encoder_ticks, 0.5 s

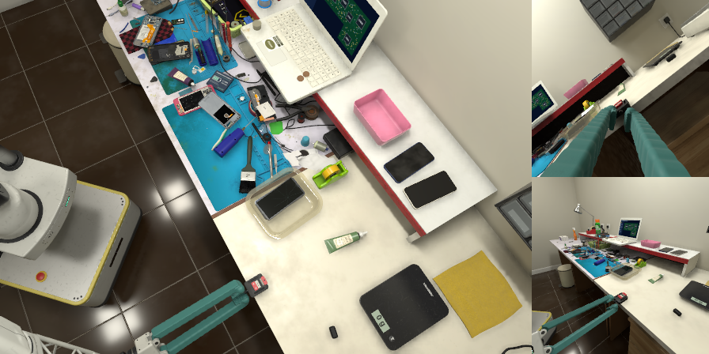R joints 30 43 119 -80 -81 64, 961 -57 2, 67 74 -9, 48 -52 -71, 18. Torso joints 164. Camera 1048 -115 1179, -8 35 -93, 96 27 1
2387,2537,3400,1140,1121,2771,18,164

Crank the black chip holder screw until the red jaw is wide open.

2391,2569,3385,1134,1053,3295,18,164
